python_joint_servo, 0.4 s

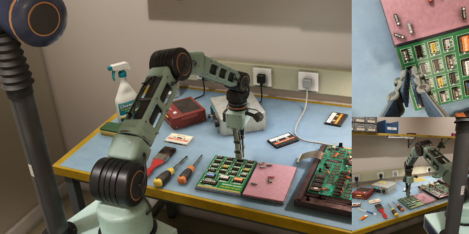R joints -15 57 -15 69 15 56 72, 647 72 870, -1 0 -100, -96 -27 1, 7. Torso joints 378. Base. Camera -585 -769 1815, 65 60 -46, 63 -77 -10
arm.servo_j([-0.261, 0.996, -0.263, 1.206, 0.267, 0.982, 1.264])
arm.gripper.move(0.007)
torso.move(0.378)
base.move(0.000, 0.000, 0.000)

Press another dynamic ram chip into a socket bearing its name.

arm.servo_j([-0.257, 1.024, -0.258, 1.199, 0.270, 0.964, 1.260])
arm.gripper.move(0.000)
